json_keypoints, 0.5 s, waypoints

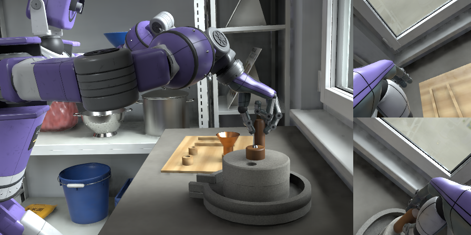R 616 -189 166, 4 2 -100, 100 -5 4, 17, tips 15 32 124, 24 64 125, 6 62 125, -10 43 56. L 518 302 243, -1 0 -100, -100 0 1, 92, tips 15 7 124, 21 -101 125, 4 -100 125, -12 -101 121. Base. Camera 387 -1031 373, 4 98 -20, 100 -6 -5
{"right": {"points": [610.9, -191.1, 286.3, 597.3, -188.4, 165.7, 633.9, -190.1, 167.1], "thumb": [14.9, 31.5, 123.8], "index": [24.2, 64.3, 125.0], "middle": [5.5, 62.0, 125.0], "ring": [-9.9, 43.1, 55.7]}, "left": {"points": [518.2, 301.2, 362.7, 461.5, 301.8, 243.1, 573.6, 301.3, 242.4], "thumb": [15.1, 6.5, 124.3], "index": [21.0, -100.8, 125.0], "middle": [3.9, -100.4, 124.9], "ring": [-12.4, -100.7, 121.3]}, "base": [0.0, 0.0, 0.000]}

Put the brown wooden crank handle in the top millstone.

{"right": {"points": [610.8, -191.1, 284.2, 596.2, -188.3, 163.6, 635.1, -190.1, 165.1], "thumb": [15.0, 30.4, 123.9], "index": [24.1, 65.4, 125.0], "middle": [5.5, 63.0, 124.9], "ring": [-9.9, 43.2, 55.7]}, "left": {"points": [518.2, 301.3, 362.7, 461.2, 301.8, 243.1, 573.8, 301.4, 242.4], "index": [21.0, -100.9, 125.0], "middle": [3.9, -100.5, 124.9], "ring": [-12.3, -100.1, 121.9]}}
